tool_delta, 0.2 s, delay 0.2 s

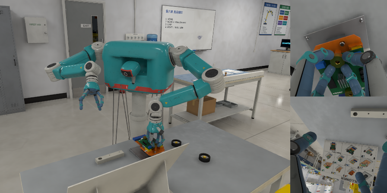R -266 380 1028, 6 79 -61, 95 -23 -20, 96, tips 0 -55 123, 96 0 109, 0 55 123, -93 0 112. L 62 559 981, 1 100 1, -49 2 -87, 21, tips 0 17 122, 20 0 123, 0 -18 123, -15 0 122. Base. Camera 1498, 1 30 95, 100 -2 0

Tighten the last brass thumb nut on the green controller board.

R500500500500500500501t500500500i499500500m500501500r496500496 L502501500500500500504t500502499i503500500m500498499r498500499
